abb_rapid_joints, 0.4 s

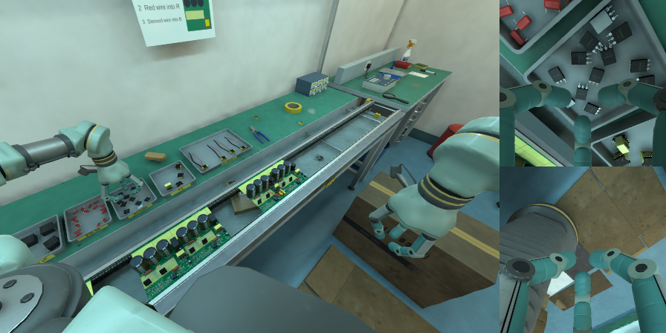R joints 112 43 -105 125 -107 96 -33, 420 -161 279, 1 0 -100, -13 -99 0, 17, tips 0 -17 146, 14 8 146, -14 8 146. L joints 74 89 -88 89 -117 94 28, 356 618 127, -6 -4 -100, 55 83 -7, 29, tips 0 25 133, 19 -10 133, -18 -11 132. Torso joints 356. Base. Head 22 42. Camera 128 53 671, 67 27 -69, 38 -93 1
T_ROB_R: MoveAbsJ [112.1,42.9,-105.2,124.8,-107.2,96.0,-32.9], vmax, fine, tool0;
T_ROB_R: g_MoveTo 17.2;
T_ROB_R: Set_thumb [0.0,-16.8,146.4];
T_ROB_R: Set_index [14.4,8.2,146.3];
T_ROB_R: Set_middle [-14.3,8.0,146.1];
T_ROB_L: MoveAbsJ [74.2,88.7,-88.2,88.8,-116.7,93.5,28.0], vmax, fine, tool0;
T_ROB_L: g_MoveTo 29.3;
T_ROB_L: Set_thumb [0.0,25.3,132.9];
T_ROB_L: Set_index [18.7,-10.5,132.8];
T_ROB_L: Set_middle [-18.3,-10.7,132.5];
Set_torso [356.0];
Set_base [0.0,0.0,0.0];
Set_head [22.1,42.1];

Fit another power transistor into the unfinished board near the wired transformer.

T_ROB_R: Set_thumb [0.0,-16.9,146.4];
T_ROB_R: Set_index [14.5,8.2,146.3];
T_ROB_R: Set_middle [-14.4,8.0,146.0];
T_ROB_L: MoveAbsJ [72.9,88.5,-87.6,88.6,-116.6,88.6,37.7], vmax, fine, tool0;
T_ROB_L: g_MoveTo 23.0;
T_ROB_L: Set_thumb [0.0,20.7,132.7];
T_ROB_L: Set_index [17.4,-10.5,132.7];
T_ROB_L: Set_middle [-19.0,-10.7,132.6];
Set_base [0.1,-0.1,0.0];
Set_head [22.0,42.1];
